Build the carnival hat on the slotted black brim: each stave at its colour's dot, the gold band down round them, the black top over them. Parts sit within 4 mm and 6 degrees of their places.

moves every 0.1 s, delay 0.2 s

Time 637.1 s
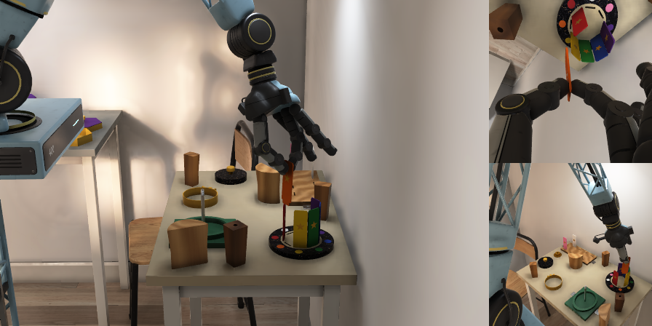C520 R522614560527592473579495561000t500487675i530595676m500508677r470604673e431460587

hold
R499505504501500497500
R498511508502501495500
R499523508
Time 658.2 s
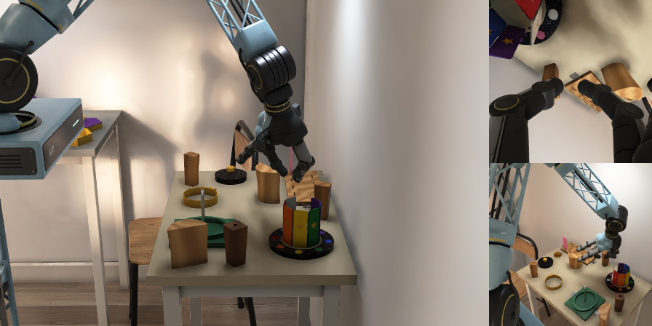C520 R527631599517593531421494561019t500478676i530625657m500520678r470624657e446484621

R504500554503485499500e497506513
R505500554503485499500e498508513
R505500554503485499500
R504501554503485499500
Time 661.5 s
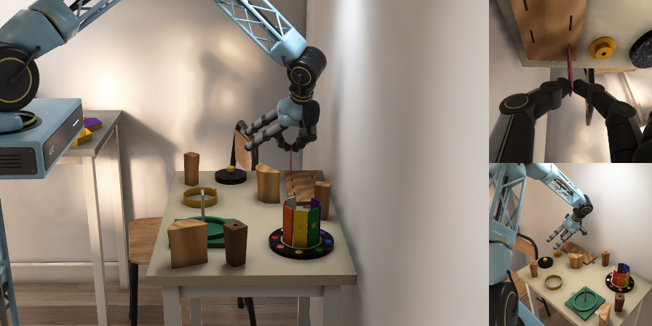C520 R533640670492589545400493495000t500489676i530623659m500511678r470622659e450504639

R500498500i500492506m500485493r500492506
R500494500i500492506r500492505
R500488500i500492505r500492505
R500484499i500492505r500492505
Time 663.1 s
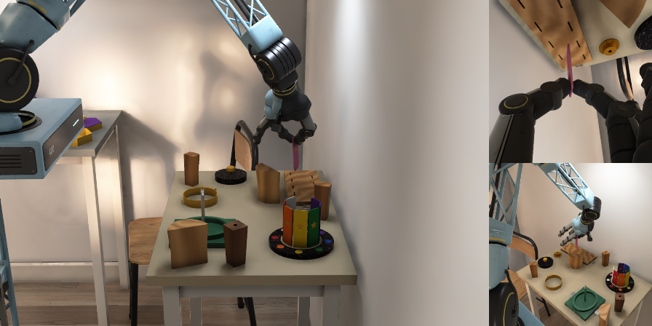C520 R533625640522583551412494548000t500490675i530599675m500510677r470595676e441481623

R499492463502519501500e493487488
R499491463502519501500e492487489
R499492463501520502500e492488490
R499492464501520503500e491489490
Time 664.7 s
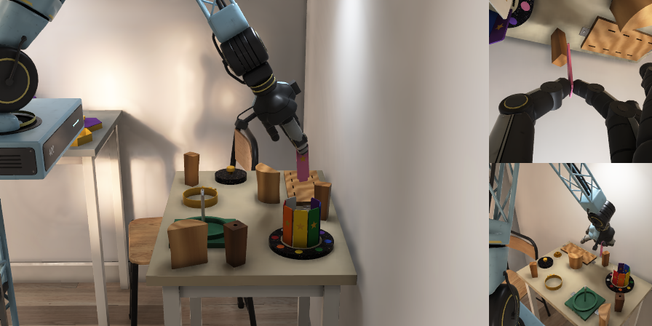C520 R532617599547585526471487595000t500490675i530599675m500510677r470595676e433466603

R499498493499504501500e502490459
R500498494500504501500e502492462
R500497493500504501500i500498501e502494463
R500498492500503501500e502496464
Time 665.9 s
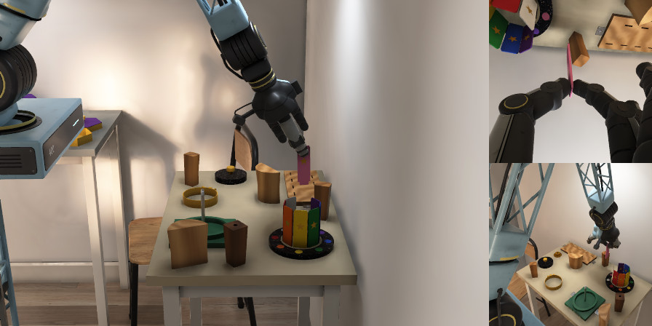C520 R532615590548586516487488598000t500490675i530595676m500510677r470595676e435460562

R500497485499508502500e497500488
R499497485499508502500e497498496
R500496481498511502500e496497501
R500496479497512502500e495497504
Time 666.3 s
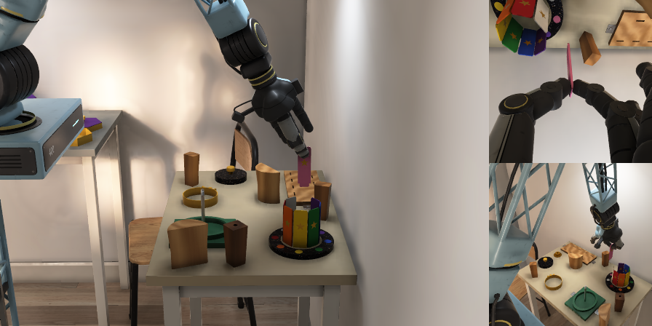C520 R532613584547588510499490599000t500490675i530595676m500510677r470595676e434460556

R500497485498508501500
hold
hold
hold
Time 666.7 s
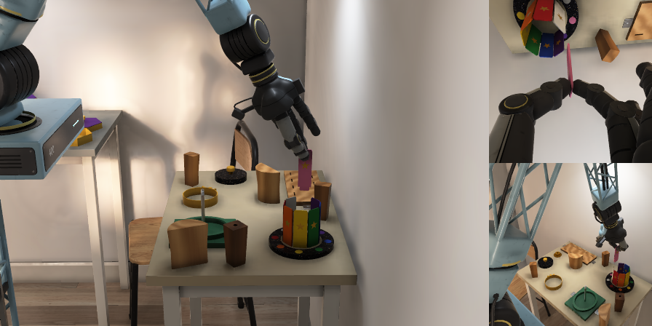C520 R532612577546589502511492599000t500490675i530595676m500510677r470595676e432459556

hold
R500500500
R500504501500501500500
R500507502e506502507
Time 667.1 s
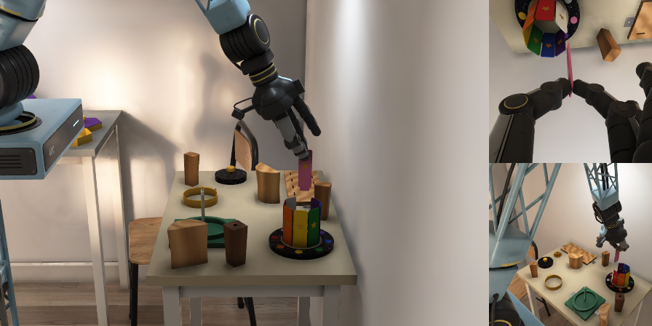C520 R532612577546589502511492599000t500490675i530595676m500510677r470595676e432459557

R499510503e507503513
R499511502e506503522
R499511502e506503531
R500511502
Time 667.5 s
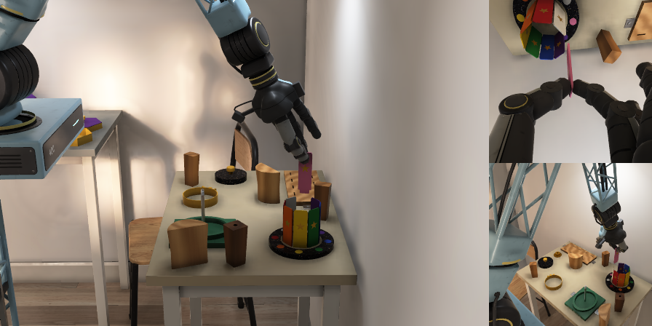C520 R532615578546589501512492599000t500490675i530595676m500510677r470595676e435460562

R500512500
R500514499
R500513500
R500513499e507509529
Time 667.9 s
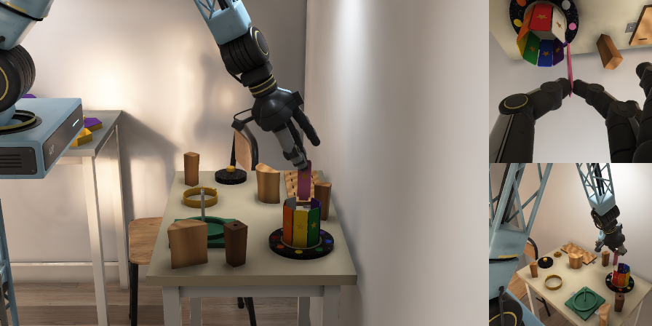C520 R532620578546589502512492599000t500490675i530595676m500510677r470595676e438462575

R500519498e511513531
R500527498e518520534
R500530499e520521531
R500525499e517518521
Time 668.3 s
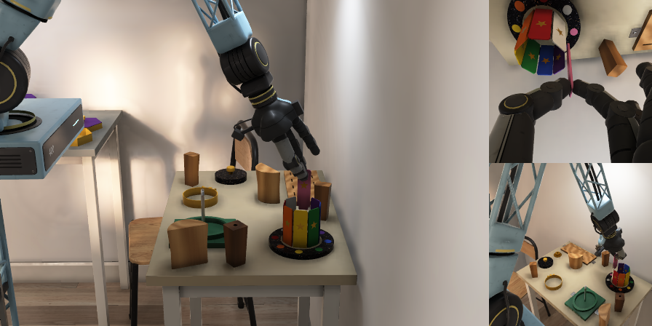C520 R532627578546589502512492599000t500490675i530595676m500510677r470595676e443467587

R500515498e511512511
R499507499e505505505
Re501501502
hold
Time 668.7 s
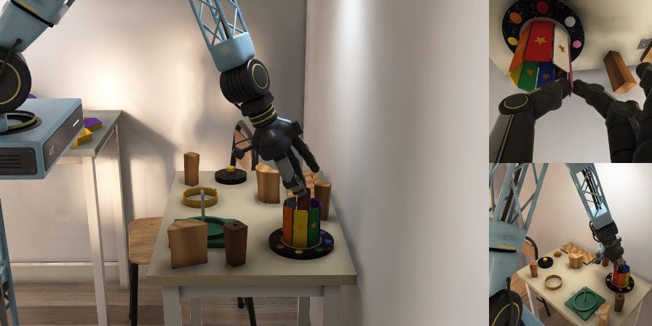C520 R532636577546589501512492599000t500490675i530595676m500510677r470595676e448473592

hold
hold
R500501499
R500502498
R500503498500501500500
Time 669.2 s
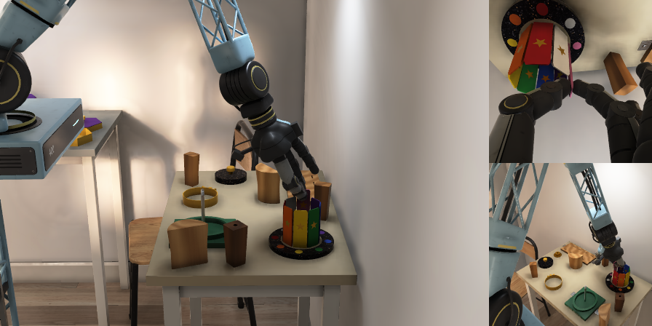C520 R532636577546589501512492599000t500490675i530595676m500510677r470595676e448473593

R500503499
R500503500
R500504500
R500505500
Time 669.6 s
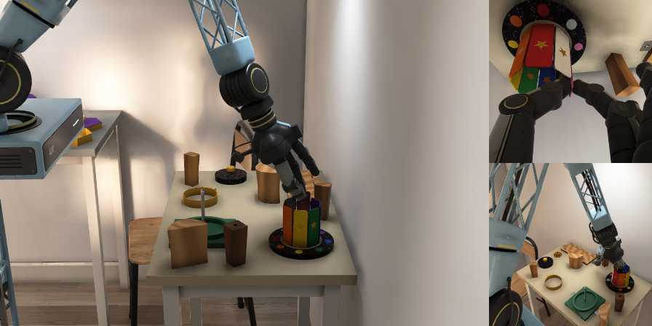C520 R532638577546589501513492599000t500490675i530595676m500510677r470595676e449474594

R500506500
R500505500
R500505499
hold
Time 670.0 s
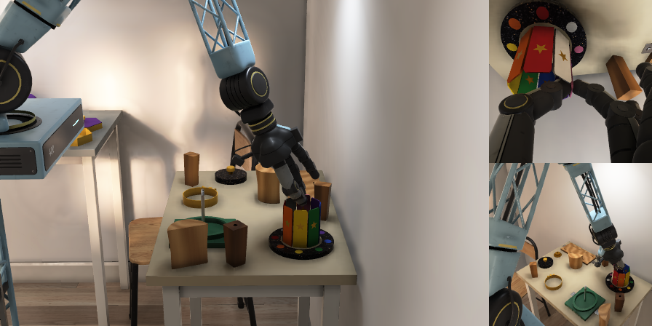C520 R532640577546589501513492599000t500490675i530595676m500510677r470595676e450476595

hold
R500500500
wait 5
Rt500506498m500490496
R500499500t500501499m500498499
Rt500499500m500501500
hold
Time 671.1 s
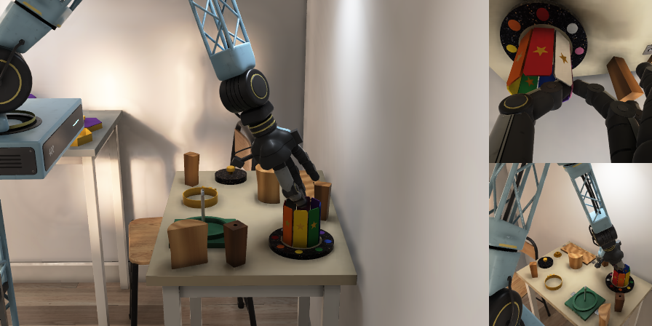C520 R532640577546589501513492599000t500489675i530595676m500511677r470595676e451476596

Rt500499500
R500499500t500499500m500501500
R500496500t500496500m500503500
R500492500t500492500i500512494m500507500r500512494e495492489
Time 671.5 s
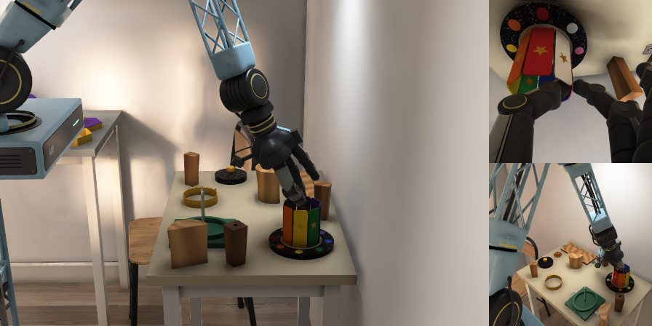C520 R532640577546589501513492599002t500488676i530595676m500512678r470595676e450476596

R500486500i500517491m500505500r500520489e491487481
R500482500t500495500i500517490m500503500e489485479
R499487500i500516489r500515490
Ri500514489r500512491
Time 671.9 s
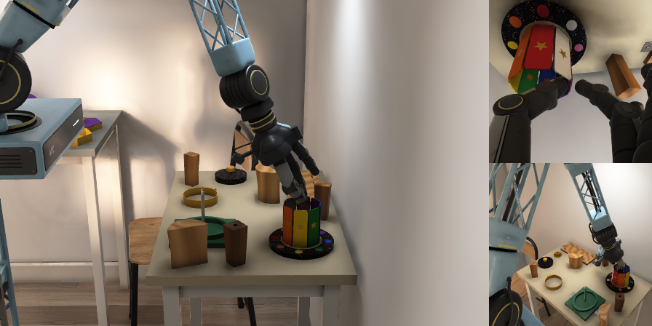C520 R532636577546589501513493599014t500481676i530607670m500518678r470608669e447472590

R500500500i500511491r500510492
hold
Ri500503497
R500500500i500502499
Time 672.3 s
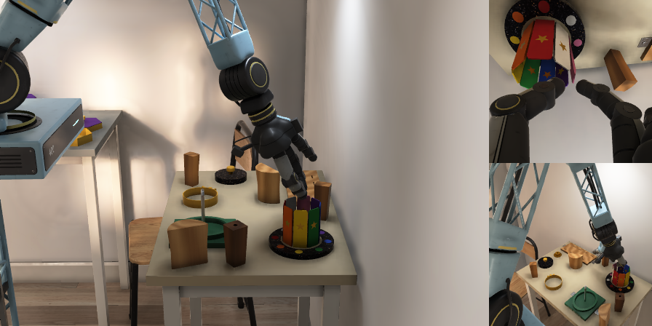C520 R532634577546589501513492599015t500480676i530622659m500518678r470622659e446470589

R500500501500499500500t500498500m500502500
R496496503500496501500t500494500m500506500
R493491505500494503500t500491500m500509500
R490489507500492503500t500489500m500511500
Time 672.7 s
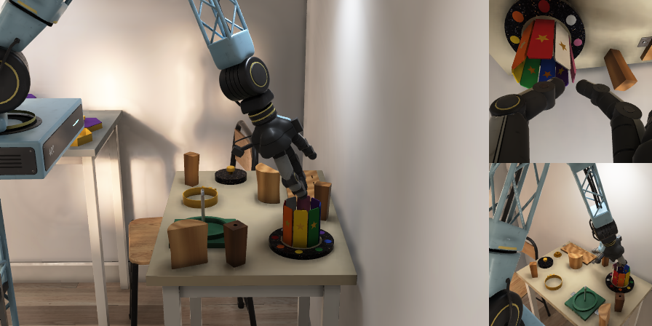C520 R532634577546589501512492599016t500479676i530626656m500519678r470624657e446470587

R489493509500492503500t500488500m500512500
R486498512500491504500t500487500m500512500
R486499513500491504500t500487500m500512500
R485499511500491504500t500487500m500512500
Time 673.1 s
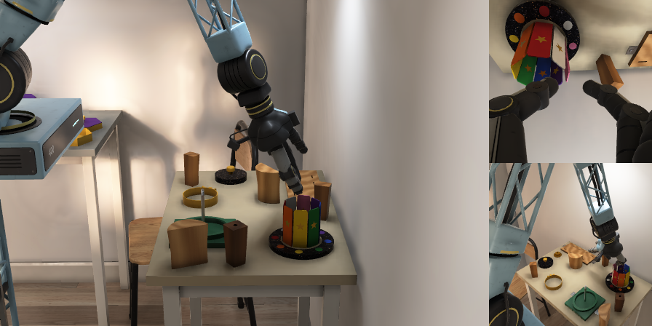C520 R527631581542591505501493600041t500468676i530624657m500531678r470624657e443466574

R483500515500490504500t500488500m500512500
R481503517500488505500t500488500m500512500
R479504518500487506500t500487500m500512500e504505462
R475506521499485506500t500487500m500512500e505507465
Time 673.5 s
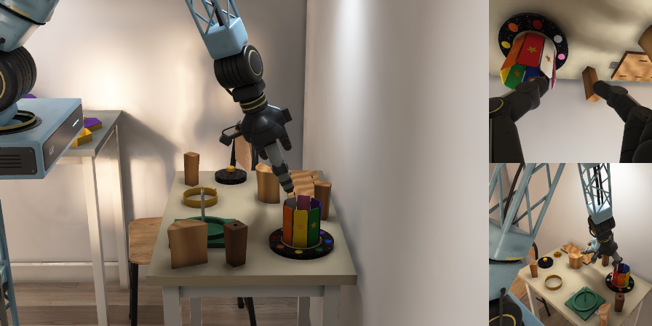C520 R521630586536593510489494599069t500454676i530624657m500545678r470624657e443465560

R471507526498482507500t500487500m500512500e507509468
R470508526497481507500t500489500m500510500e510512471
R470509525497482507500
R470510526497482507500
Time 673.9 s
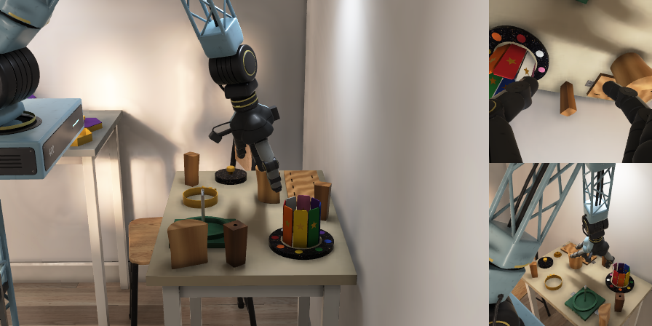C520 R511633595525596514467495594097t500439676i530624657m500560678r470624657e445468549

R470510527497482507500
R471510526496482506500
R471511526496482506500
R470511527495482506500
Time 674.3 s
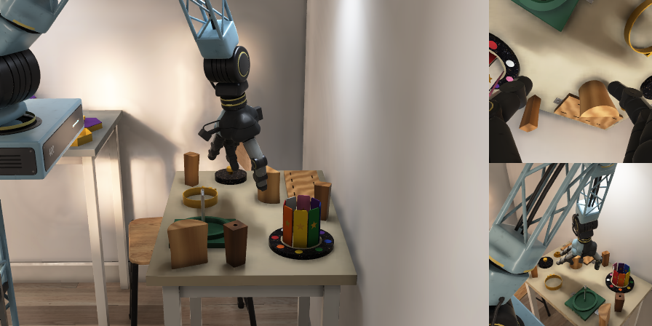C520 R499636606513598514445496583106t500434676i530624657m500564678r470624657e450473546

R471512526495482506500
R471512526494482505500
R471512526494482504500
R470512526494482504500
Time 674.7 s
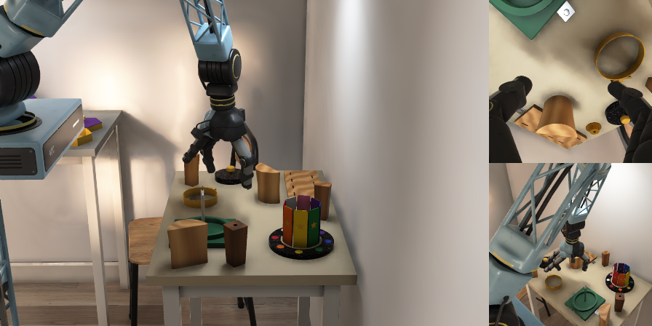C520 R487641616503600509426496567107t500434676i530624657m500564678r470624657e457478552

R471511525494482503500
R474510522494484503500
R479508518495487502500
R488505510497493501500
